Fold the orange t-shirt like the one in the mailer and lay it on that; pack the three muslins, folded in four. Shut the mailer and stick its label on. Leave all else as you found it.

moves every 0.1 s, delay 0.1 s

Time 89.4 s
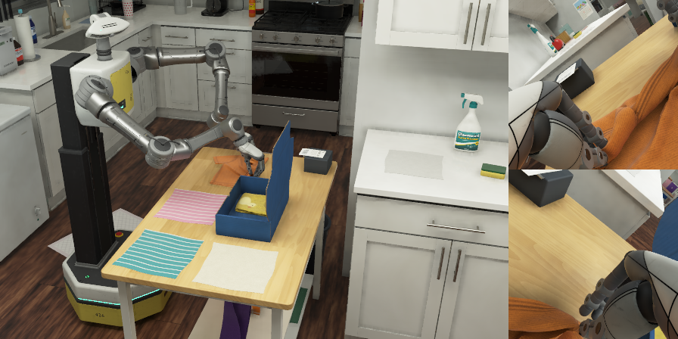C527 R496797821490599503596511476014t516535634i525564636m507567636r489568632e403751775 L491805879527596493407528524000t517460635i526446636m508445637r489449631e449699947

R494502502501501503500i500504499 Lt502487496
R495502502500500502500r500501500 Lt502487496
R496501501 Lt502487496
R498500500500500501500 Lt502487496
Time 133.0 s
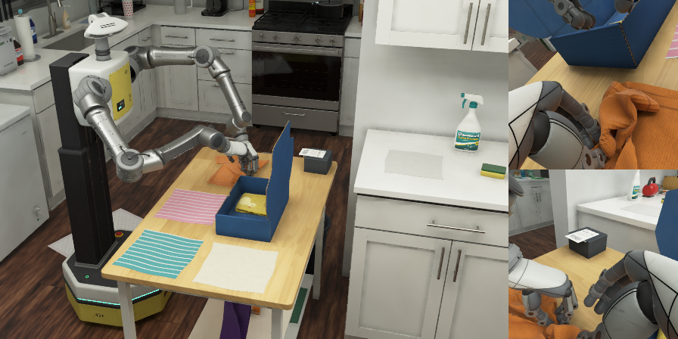C527 R480780819497585553599494514030t515528634i524573635m506573635r489574631e379753750 L489810844494600493435501576005t517458633i525437635m507437634r489440631e444689900

hold
hold
hold
R499498500498501500500 L499510506i500498501m500498502r500499500
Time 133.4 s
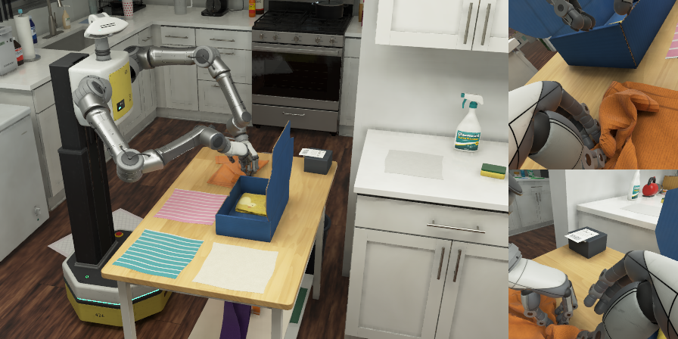C527 R481780819497585553599494514030t515528634i524573635m506573635r489574631e379753750 L489810844494600493435501576005t517458633i525437635m507437634r489440631e444689900

R497496498495501500500 L499507506t499508502i500496501m500496502r500495500
R494494497493501500500 L498502505t498511502i500493501m500493502r500490500
R492492496491501499500 L498497504t498511501i500493500m500492501r500490500
R490492494490502499500 L498492503t498510501i500493500m500492501r500493500
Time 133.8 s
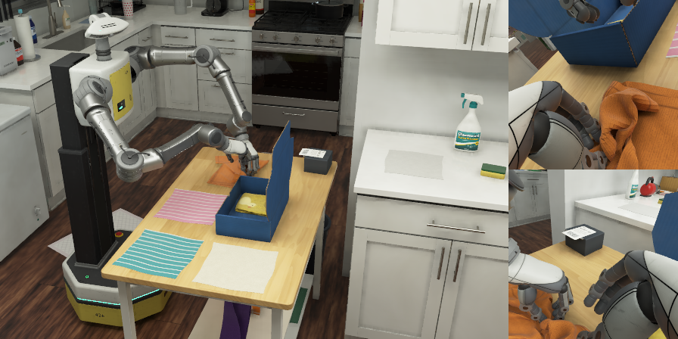C527 R479779817498589545599495513030t515528634i524573635m506573635r489574631e378751748 L489810845493600494435500576017t516465634i524432635m507432635r489431631e443688900

R488491493489502500500 L498486502t499508500m500494501
R487492493489502500500 L498483502t499503500i500499500m500498500
R488493493490502501500 L498484504t500499500m500501500
R489494494491502501500 L499484505
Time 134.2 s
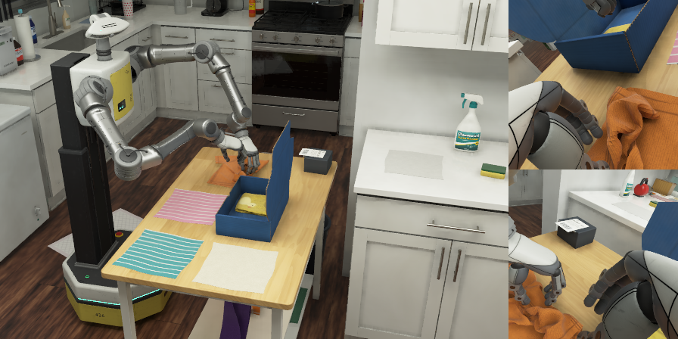C527 R474776813500595531599497510030t515528634i524573635m506573635r489574631e377747745 L489804845494600494435500576027t515472634i524428635m507428635r489428631e442682900

R490494494491503501500 L499485506
R490494494490503501500 L499486507
R490495494491502502500 L498487507
R492496496493501502500 L498489506
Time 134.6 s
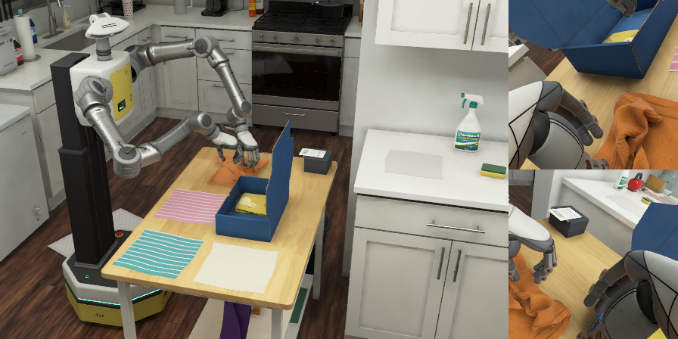C527 R470774809499598518600499507030t515528634i524573635m506573635r489574631e377744744 L488798848494600494435500576025t515470634i524428635m507429635r489428631e442676901

R494497498495501501500 L499492505
R496499499 L499496503
hold
hold
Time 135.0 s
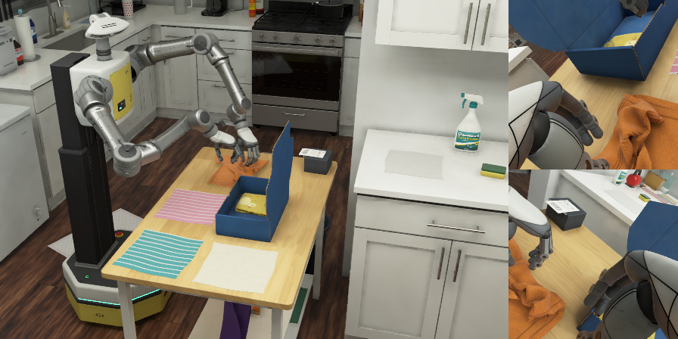C527 R469773808499599514600500505030t515528634i524573635m506573635r489574631e377743743 L489796849493600494435500576025t515470634i524428635m507429635r489428631e441674902

R499499501
hold
hold
R498498501
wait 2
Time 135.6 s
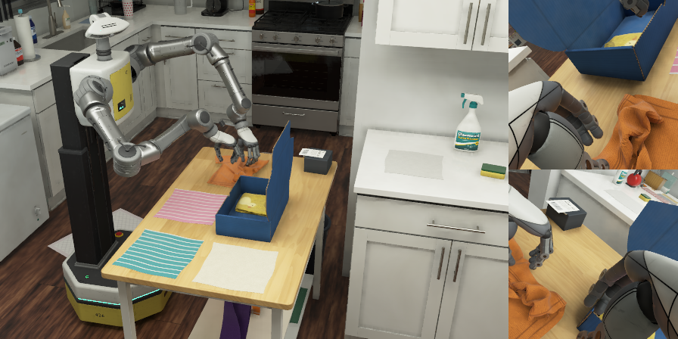C527 R469773808499599514600500506030t515528634i524573635m506573635r489574631e377743743 L489796848493600494435500576025t515470634i524428635m507429635r489428631e441674901

hold
R503501506499502500500t500498500i500502500m500503500r500502500 L499497506500499500500t499504500i500496500m500496500r500496500
R508504511498503500500 L499494511500497499500t499507500i500493500m500493500r500492500
R514507517497504500500e520504517 L500491517501494499500t499507500i500493500m500493500r500492500
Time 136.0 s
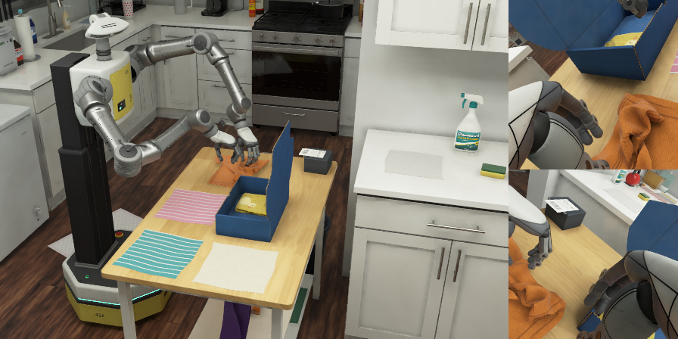C527 R470774810499599513600501503033t515526634i524575635m506575635r489576631e380744745 L489795850494600494434500575033t515474634i524425635m507425635r489424631e441673904

R518509519497506500500 L500491522501492499500
R519512519496507500500 L499491524501491498500
R519514518496507499500 L498494525502490499500t500501500
R518515515496508499500 L499495526502490499500
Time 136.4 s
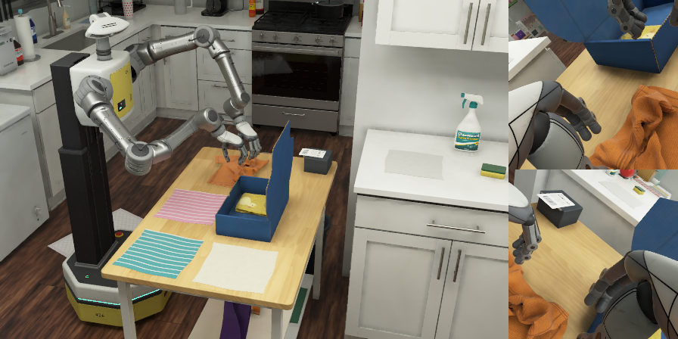C527 R479779817499600508600501494034t514526634i524575636m506576635r489576631e389747755 L489792860497600496424500565041t514478634i524421635m507421635r489419631e443669914

R516517511496508499500 L500497526502490499500
R514519509496507500500 L499501527502489499500
R513520507497507500500 L499503527502488499500
R512521505497507500500 L498506525501489499500
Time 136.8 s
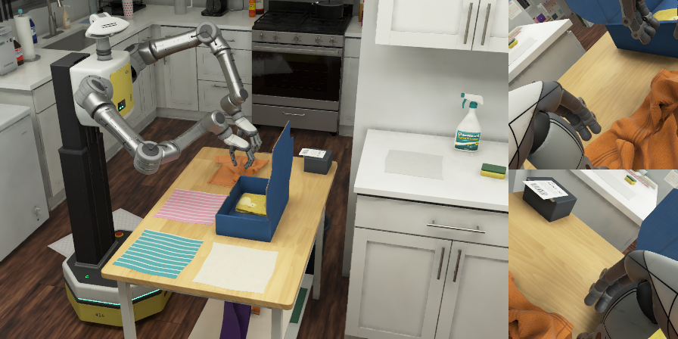C527 R485787821499600503599501483034t514526634i524575636m506576635r489576631e395751764 L489791871499600498415500552041t514478634i524421635m507421635r489419631e444669927

R510520503497506500500 L498507522501490499500e505515527
R507516502498505499500 L499507519501492499500e504514520
R504512501499503499500 L499505514501494499500e502508510
R501506500 L499502507e502506502
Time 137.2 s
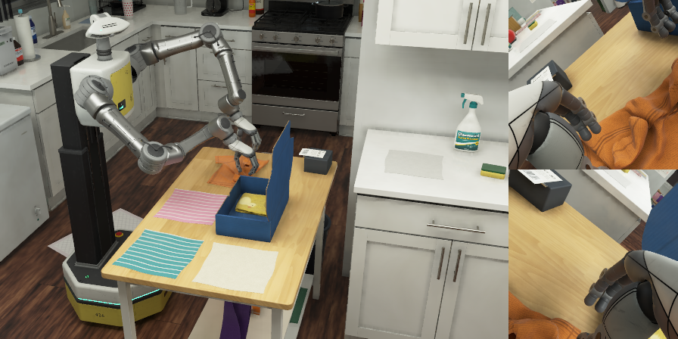C527 R489795822500600501597501476034t514526634i524575636m506576635r489576631e397754769 L490794879500600499409501541041t514478634i524421635m507421635r489419631e446674937

R499501499499501500500 L498500502501499500500e501503499
R499499499 Le501502497
hold
L499500500t500498500i500501500m500502500r500502500
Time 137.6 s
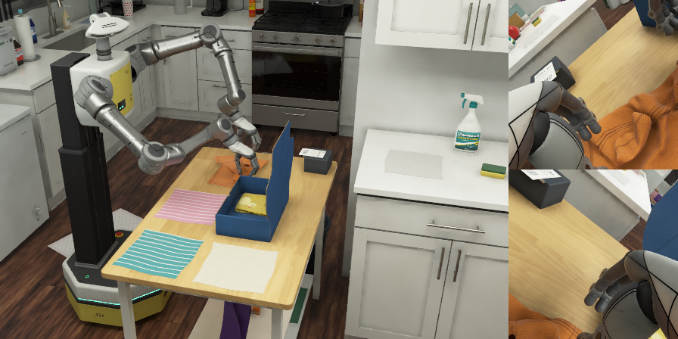C527 R489795821499600500597500475034t514526634i524575636m506576635r489576631e397754770 L490794879500600500409500540041t514478634i524421635m507421635r489419631e446674937

R499500500501500502500 L500502498501499502500t501496500i500504500m500504500r500505500
R500501500501500504500 L502503495501497504500t500495499i500502500m500501500e501503484
R501503500502500506500 L504504491502496506500t500499500m500501500r500501500e502507483
R501504500502500507500 L505507490503496507500r500501500e504514486
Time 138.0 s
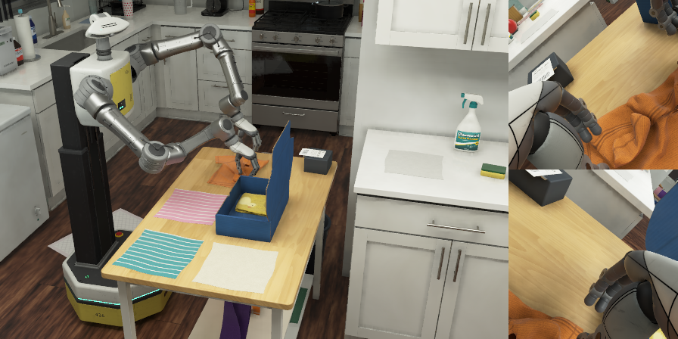C527 R489797821494600501597506475034t514526634i524575636m506576635r489576631e398753771 L490796877495600502407494537034t515474634i524423635m507423635r489424631e446675933

R501506500502500508500 L506509490503495508500t500497500i500502500m500502500e506522493
R501509500502500509500 L505510491503494509500t500499500i500501500e507529503
R500510501502500508500 L503511494502495507500t500498500e506530507
R500510501502500505500 L500512498501497505500t500501500i500501500e505527506
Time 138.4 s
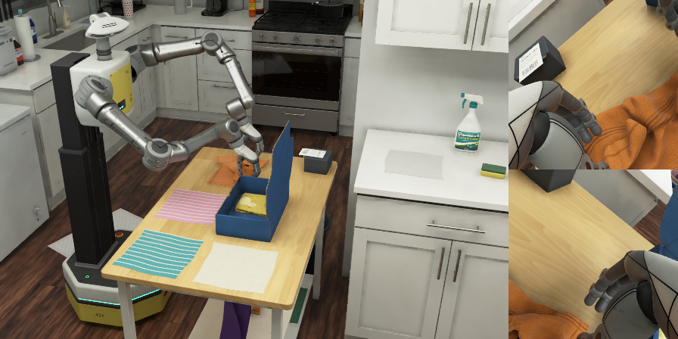C527 R490800821482598504595519475034t514526634i524575636m506576635r489576631e401751774 L493801873483598506406482529032t515473634i524424635m507425635r489424631e448684932

R499513500 L498513499
R498513500500500501500 L498512499
R497512500 L498511500
R499509500 L499507500
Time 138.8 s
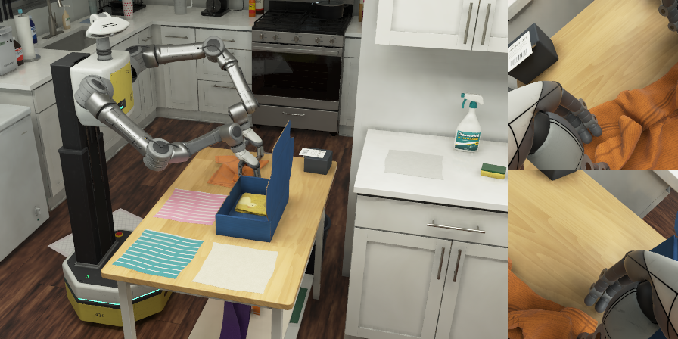C527 R489806821479598505595522476034t514526634i524575636m506576635r489576631e401753775 L493806873480598506406479528032t515474634i524425635m507425635r489425631e449689932

R499505500 L499504500
hold
L498499501
hold
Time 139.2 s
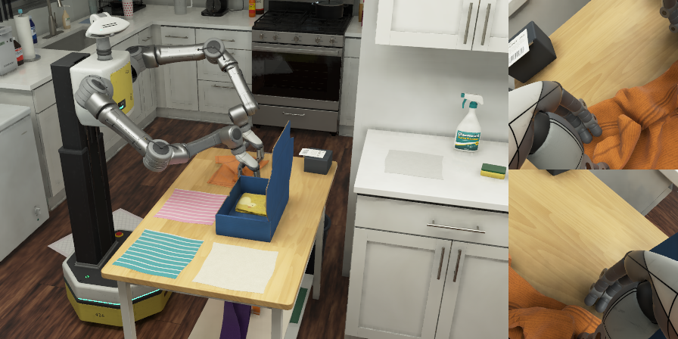C527 R490808821479598505595521476034t514526634i524575636m506576635r489576631e400754775 L493807873480598506406480528032t515474634i524425635m507425635r489425631e449690931

hold
hold
hold
R499499499 L498499499
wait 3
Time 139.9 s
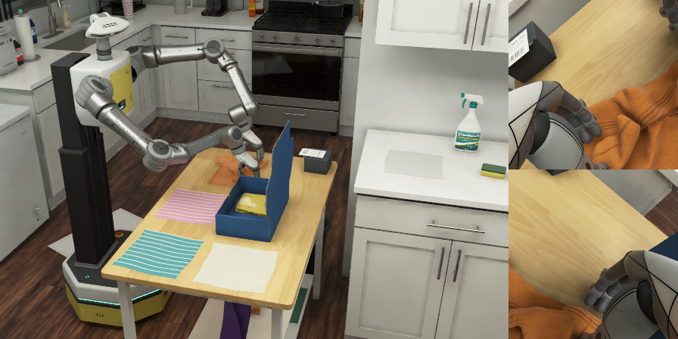C527 R490808821479598505595521476034t514526634i524575636m506576635r489576631e400754775 L492807873481598506406480528032t515474634i524425635m507425635r489425631e449690931

R498499500t501504500i500496500m500497500r500497500 Lt500497500i500503500m500503500r500504500
Rt501506500i500495500m500496500r500496500 L498499501t501496500i500504500m500505500r500505500
R497498501i500495500m500496500r500496500 L497499501t501496500i500504500m500505500r500505500
R497498501t501504500i500495500m500496500r500496500 Lt501496500i500504500m500505500r500505500
R497499501t501504500i500495500m500496500r500496500 L497499500i500504500m500505500r500505500
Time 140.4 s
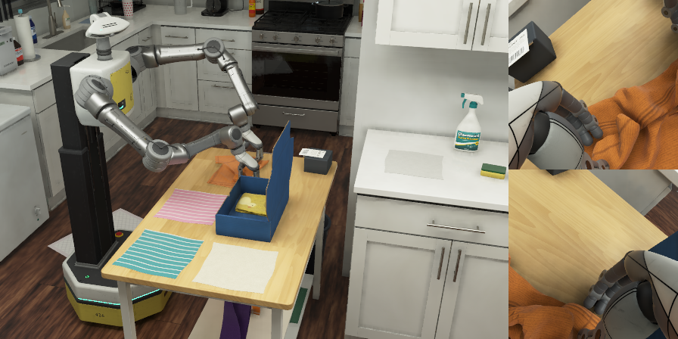C527 R489807821479598505595521476024t515531634i524570636m506572635r489572631e400754775 L492807873481598506406480528024t515469634i524429635m507430635r489430631e449690931

R497499500i500494500m500496500r500496500 L497499500t500497500i500504500m500505500r500505500
R497499500t501504500i500494500m500496500r500496500 L496499501t501497500i500504500m500505500r500505500
R497499500t501504500i500494500m500496500r500496500 Lt501496500i500504500m500505500r500505500e501508505
R497499501t501504500i500494499m500496500r500496500 L497498501i500505500m500505500r500505500
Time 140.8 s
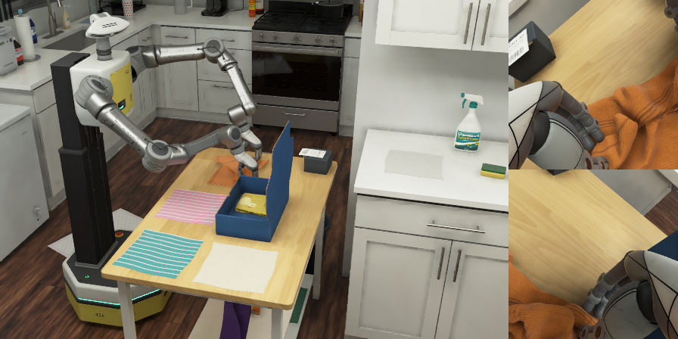C527 R488807821479598505595521476013t516536634i524563636m506567635r489567631e400755774 L491807873481598506406480528014t516466634i524434635m507437635r489437631e449690932

R497499501t501504500i500494499m500496500r500496500 L497499501t501496500i500505500m500505500r500505500e501509507
Rt501504500i500495500m500496500r500496500 Lt501496500i500505500m500505500r500505500
Rt501504500i500496500m500496500r500495500 Li500505500m500505500r500505500
Rt501504500i500495499m500496500r500495500 Lt501496500i500505500m500506500r500506500
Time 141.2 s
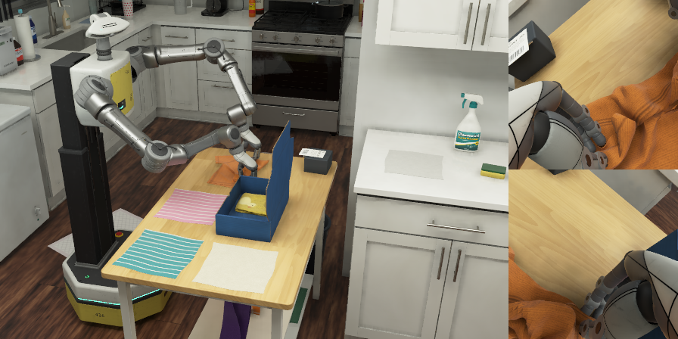C527 R488807821479598505595521476002t517540634i525556636m506562635r489561631e399755774 L491807873481598506406480528003t517461634i525441636m507443636r489443632e449691934

Rt501505500i500495499m500495500r500495500 Li500505500m500505500r500505500
Rt501506500m500495500r500495500 Lt501496500i500506499
Rt501507500m500495500r500495500 Lt501495500
Rt501503499m500494500r500496500 Lt501494500
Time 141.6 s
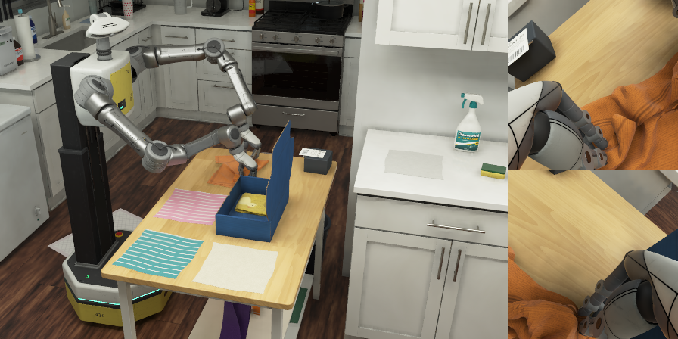C527 R488807821479598505595521476000t517541636i526555636m506557636r489555631e399755774 L491807873481598506406480528000t517460635i525447635m507446637r489449632e449691934

Rt501508498m500498499r500497500 Lt501493499
Rt502513496i498493498m500497498 Lt501492499
Rt502517495i498492497m500497497 Lt501493498m499505498
Rt502516495m500496498 Lt501489497i499504499m499506497
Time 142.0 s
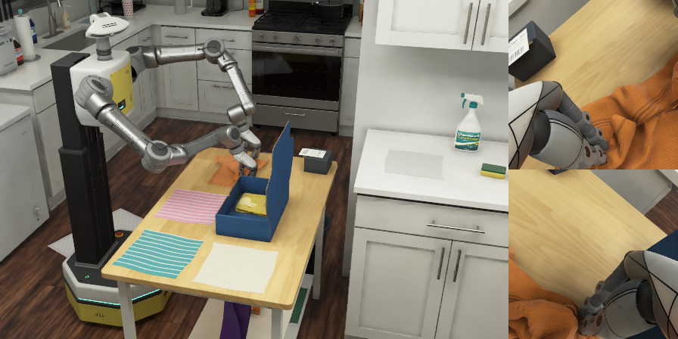C527 R488807821479598505595521476000t517541636i526554636m506556636r489551631e399755774 L491807873481598506406480528000t517457636i525447635m507445637r489449632e449691934

Rt502516495 Lt502487495i499505498m499507496
Rt502516495 Lt501488496
Rt502516495 Lt501488496
Rt502516495 Lt501489496
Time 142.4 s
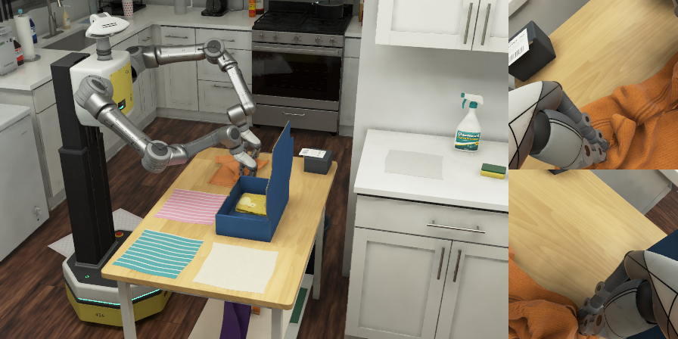C527 R488807821479598505595521476000t517541636i526554636m507555636r489551631e399755774 L491807873481598506406480528000t517456635i525448635m506450635r489449632e449691934

Rt502516495 Lt501489496m500502499
R499498500t502516495 L498498500t501489496
R500496500t502516495 L499496500t501488496
R502493499t502516495 L500493500t501488496
R504490499t502516495e506492501 L500490500t501488496
R504489499t502516495e507491501 L500488500t501488496
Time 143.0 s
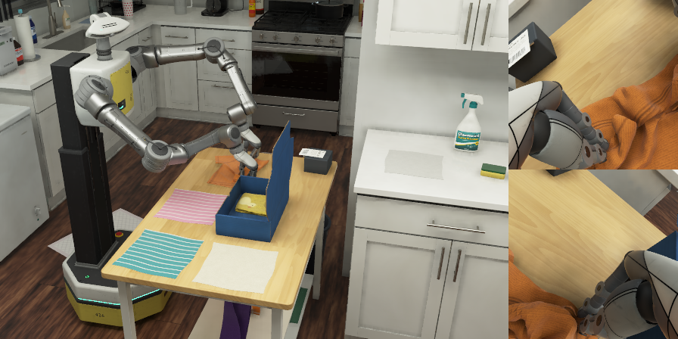C527 R488806821479598505595521476000t517541636i526554636m507555636r489551631e400753774 L491805873481598506406480528000t517456635i525448635m506450635r489449632e449690934

R504488499t502516495 L500487500t501488496
R504489499t502516495 L500488501t501488496
R503491499t502516495 L499491501t501488496
R502494499t502516495 L499494501t500498500i499498501m500496501r500496500
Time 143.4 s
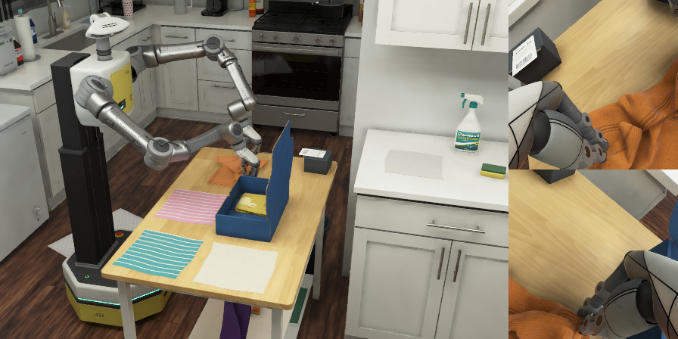C527 R491801821479598505595521476000t517541636i526554636m507555636r489551631e402750774 L492801873481598506406480528000t517456635i525448635m506450635r489449632e449687936

Rt502516495 L499496500i499497501
Rt502516495
Rt502516495 Lm500498500
Rt502516495
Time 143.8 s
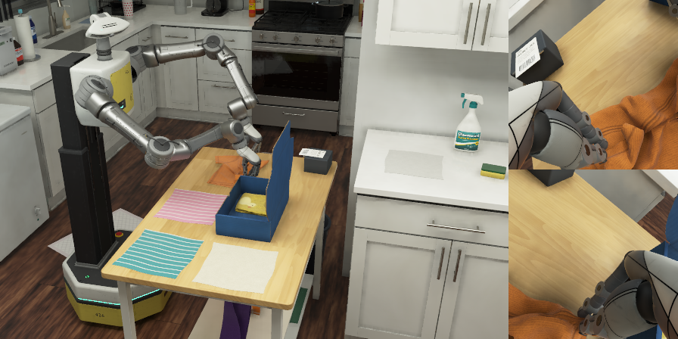C527 R491801820479598505595521476000t517541636i526554636m507555636r489551631e402750774 L492800873481598506406480528000t517456635i525445636m506445635r489445632e449686936

Rt502516495
Rt502516495 Lt501497499
Rt502516495
Rt502516495 Li500501500
Rt502516495 Lt501496499i500501499m500501500
Rt502516495
Rt502516495 Lt501495498i500502499
Rt502516495 Lm500501499
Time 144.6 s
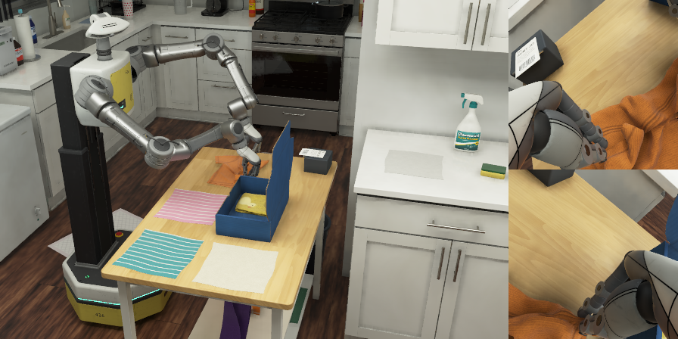C527 R491801820479598505595521476000t517541636i526554636m507555636r489551631e402750774 L492800873481598506406480528000t518455635i525444636m506445636r489445632e449686936

Rt502516495 Lt501495498i499503499
Rt502516495 Lt501493498i499504498
Rt502516495 Lt501492498i499505498m500502499
Rt502516495
Rt502516495 Lt501493498
Rt502516495 Lt500495499i498504499m500501500
Rt502516495
Rt502516495 Lt500496499i499503499
Rt502516495 Lt500499499i500502499m500500499
Rt502516495
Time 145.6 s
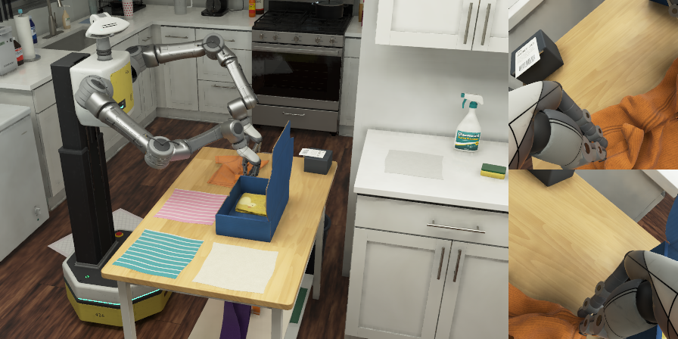C527 R491801820479598505595521476000t517541636i526554636m507555636r489551631e402750774 L492800873481598506406480528000t518455635i525444636m507445635r489445632e449686936

Rt502516495 Lt500496499i499503499m500501500
Rt502516495 Lt501492497i499505498m500502499
Rt502516495 Lt501493498i499504499
Rt502516495 Lt500495499m500501500
Rt502516495 Lt501494498
Rt502516495 Lt500496499i499503499
Rt502516495 Lt500498499i499502499
Rt502516495
Rt502516495 Lt500497499
Rt502516495 Lt501495499i499503499
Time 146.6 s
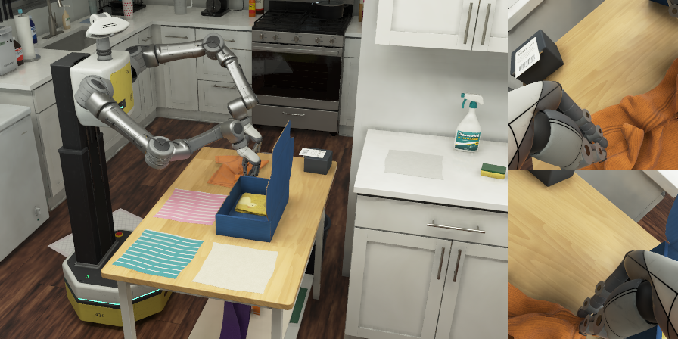C527 R491801820479598505595521476000t517541636i526554636m507555636r489551631e402750774 L492800873481598506406480528000t518455635i525444636m507446635r489445632e449686936

Rt502516495
Rt502516495
Rt502516495 Lt500498499i500503499
Rt502516495 Lm500500499
Rt502516495
Rt502516495 Lt501495499i499503499m500501500
Rt502516495 Lt501493498i499504499m500502500
Rt502516495 Lt500495498i499503499m499500500r500499500
Rt502516495 L497499501499500498500t499506499i500494500m500491500r500490501
Rt502516495 L496500501498501495500t497519500i501482500m500482501r500482501
Rt502516495 L494500501498502493500t496522501i500478501m500474501r500480500
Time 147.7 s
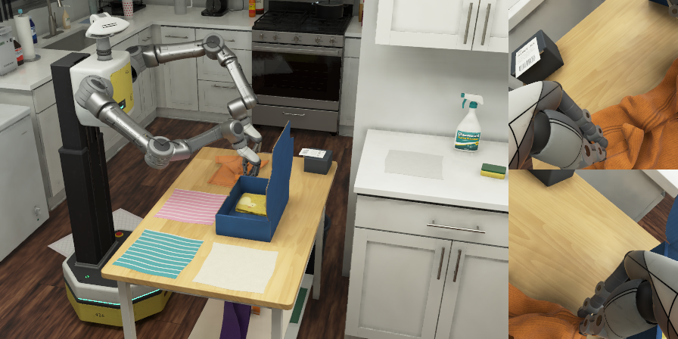C527 R491801820479598505595521476000t517541636i526554636m507555636r489551631e402750774 L492800874482598505406482529000t517457634i525441636m506440635r489439632e449685936

Rt502516495 L493500500498502492500t497519500i499482500m500482500r500487499
Rt502516495 L493500501498502491500i499490499m500491499r500490499
Rt502516495 L493500501497502492500
Rt502516495 L494500501498502493500
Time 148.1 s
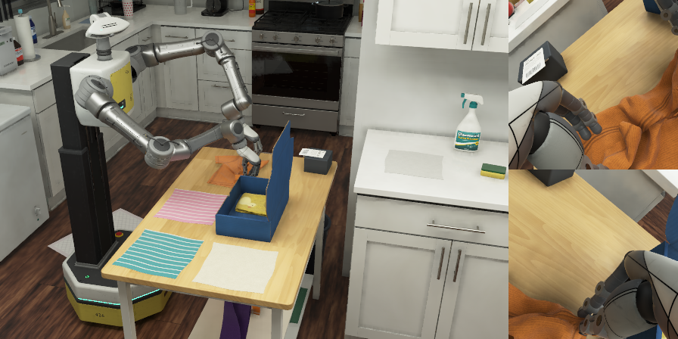C527 R491801820479598505595521476000t517541636i526554636m507555636r489551631e402750774 L490800873494600502406494532044t514479634i525419636m507418636r489420631e448683935

Rt502516495 L496500501499501495500
Rt502516495
Rt502516495
Rt502516495
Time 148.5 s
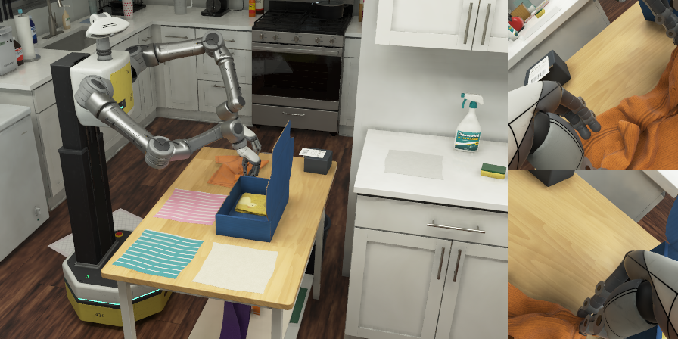C527 R491801820479598505595521476000t517541636i526554636m507555636r489551631e402750774 L489800874500600500406500533045t514480634i525418635m507418635r489418631e448684937

Rt502516495
Rt502516495
Rt502516495
Rt502516495 L498500501
Rt502516495 L498503500
Rt502516495 L499506500
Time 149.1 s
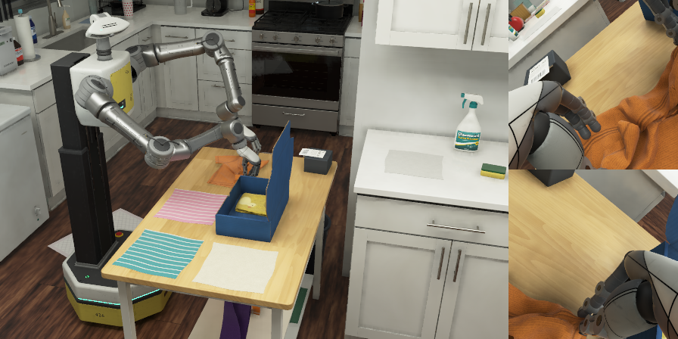C527 R491801820479598505595521476000t517541636i526554636m507555636r489551631e402750774 L489801874500600500406500533045t514480634i525418635m507418635r489418631e448684936

Rt502516495 L499509500
Rt502516495 L498511500
Rt502516495 L498511500
Rt502516495 L499510500
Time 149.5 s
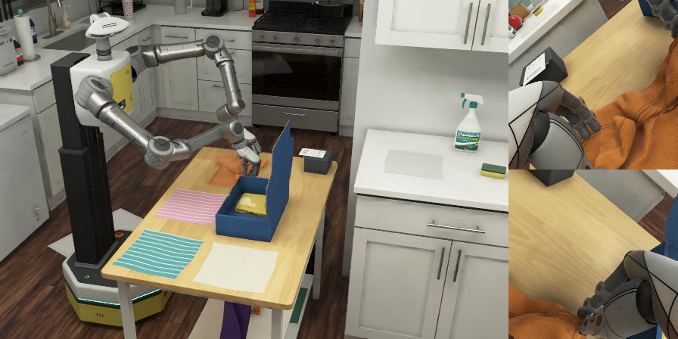C527 R491801820479598505595521476000t517541636i526554636m507555636r489551631e402750774 L489805874500600500406500534045t514480634i525418635m507418635r489418631e449688936

Rt502516495 L499508500
Rt502516495 L499505500e501506495
Rt502516495 L499502500e500502497
Rt502516495 Le500501497
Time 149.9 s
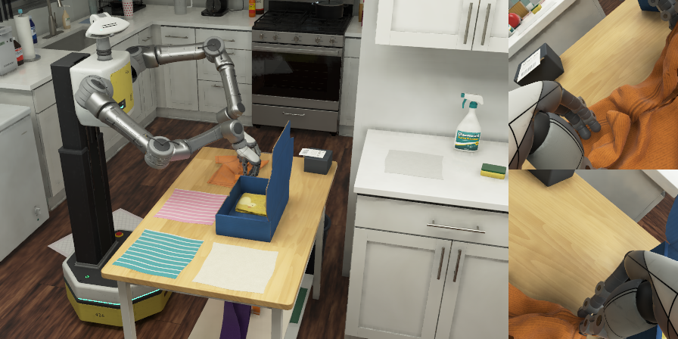C527 R491801820479598505595521476000t517541636i526554636m507555636r489551631e402750774 L489808873500600500406500533045t514480634i525418635m507418635r489418631e449690935

Rt502516495
Rt502516495
Rt502516495
Rt502516495 Lt501496500i500503500m500503500r500503500
Rt502516495 L498499501t501494500i500505500m500505500r500505500
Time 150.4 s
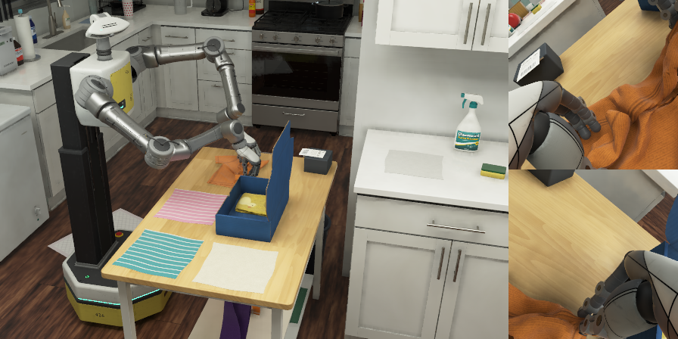C527 R491801820479598505595521476000t517541636i526554636m507555636r489551631e402750774 L489808873500600500406500533044t514479634i525419635m507419635r489418631e449690935

Rt502516495 Lt501494500i500505500m500505500r500505500
Rt502516495 Lt501495500i500505500m500505500r500505500
Rt502516495 L498499500t501496500i500505500m500505500r500505500
Rt502516495 Lt501496500i500505500m500505500r500505500
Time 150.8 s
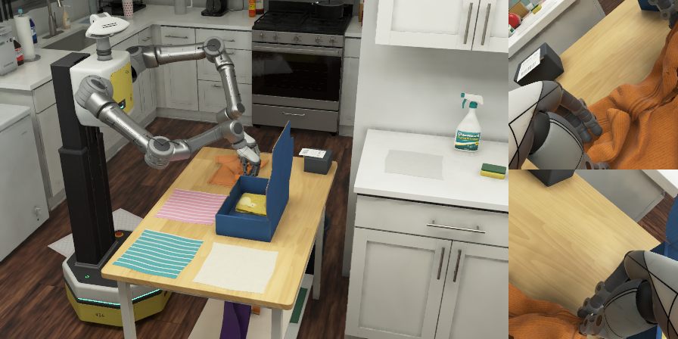C527 R491801820479598505595521476000t517541636i526554636m507555636r489551631e402750774 L489808873500600500406500533028t515471634i525427635m507427636r489426631e449690935

Rt502516495 Lt501496500i500505500m500505500r500505500
Rt502516495 L498499501t501496500i500505500m500505500r500505500
Rt502516495 Lt501496500i500505500m500505500r500505500
Rt502516495 Lt501496500i500505500m500506500r500505500
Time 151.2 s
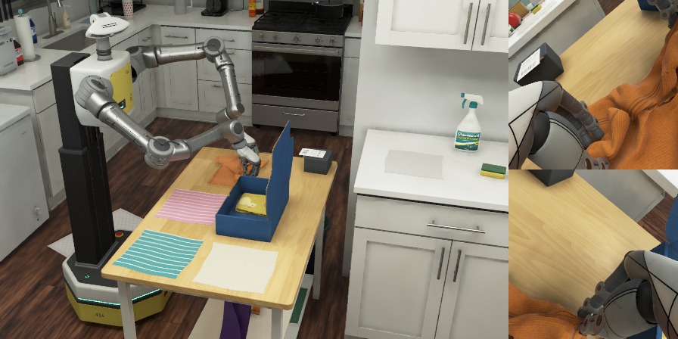C527 R491801820479598505595521476000t517541636i526554636m507555636r489551631e402750774 L489808874500600500406500533019t516467634i525432636m507432636r489432631e449690935

Rt502516495 Lt501496500i500506500m500506500r500505500
Rt502516495 Lt501496500i500506500m500506500r500505500
Rt502516495 Lt501496500i500506500m500506500r500505500
Rt502516495 Lt501495500i500506500m500506500r500505500
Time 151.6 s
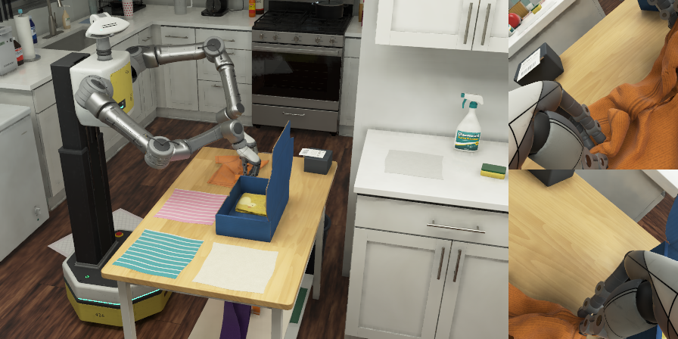C527 R491801820479598505595521476000t517541636i526554636m507555636r489551631e402750774 L489808874500600500406500533007t516463635i525439636m507441636r489439632e449690935

Rt502516495 Lt501495500i500507499m500506499r500506500
Rt502516495 Lt501494500i500508499m500507499r500506500
Rt502516495 Lt501494500i499507499m500506500r500506500
Rt502516495 Lm500505499r500505500
